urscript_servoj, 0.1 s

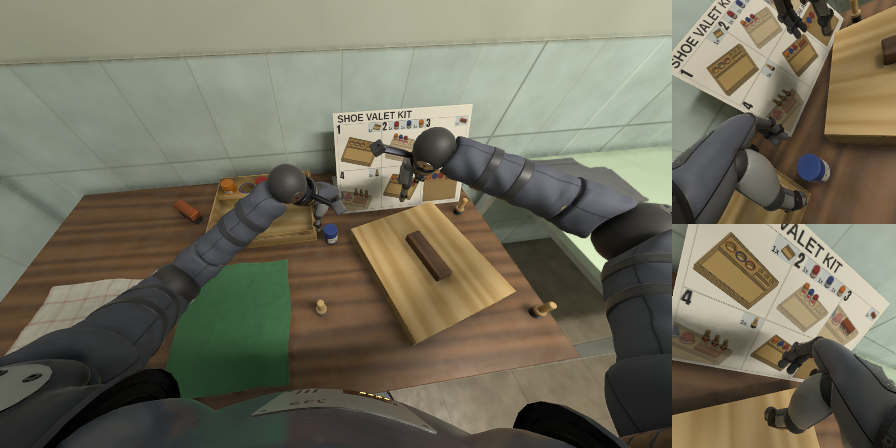R joints 77 38 -79 103 46 -84 73, 599 -150 153, 0 0 -100, 99 -17 0, 55, tips 15 12 124, 24 82 125, 6 82 125, -10 40 66, -22 39 59. L joints 40 23 -43 113 31 -88 27, 522 57 108, 1 0 -100, -89 45 -1, 73, tips 15 -2 125, 24 -90 125, 6 -91 125, -10 -40 66, -21 -39 59. Torso joints 680. Base. Head 4 52. Camera 125 4 584, 61 4 -79, 7 -100 0
servoj([1.3484, 0.6650, -1.3777, 1.7918, 0.7952, -1.4694, 1.2792]) # right
rq_move(110) # right
set_thumb([0.015, 0.012, 0.124]) # right
set_index([0.024, 0.082, 0.125]) # right
set_middle([0.006, 0.082, 0.125]) # right
set_ring([-0.010, 0.040, 0.066]) # right
set_little([-0.022, 0.039, 0.059]) # right
servoj([0.6953, 0.4034, -0.7518, 1.9734, 0.5419, -1.5415, 0.4707]) # left
rq_move(60) # left
set_thumb([0.015, -0.002, 0.125]) # left
set_index([0.024, -0.090, 0.125]) # left
set_middle([0.006, -0.091, 0.125]) # left
set_ring([-0.010, -0.040, 0.066]) # left
set_little([-0.021, -0.039, 0.059]) # left
set_torso([0.680])
set_base([0.000, 0.000, 0.0000])
set_head([0.0696, 0.9073])

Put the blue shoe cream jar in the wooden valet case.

rq_move(109) # right
set_middle([0.006, 0.081, 0.125]) # right
servoj([0.6890, 0.3886, -0.7661, 1.9654, 0.5325, -1.5383, 0.4753]) # left
rq_move(61) # left
set_index([0.024, -0.091, 0.125]) # left
set_ring([-0.010, -0.040, 0.065]) # left
set_base([0.000, 0.000, -0.0002])
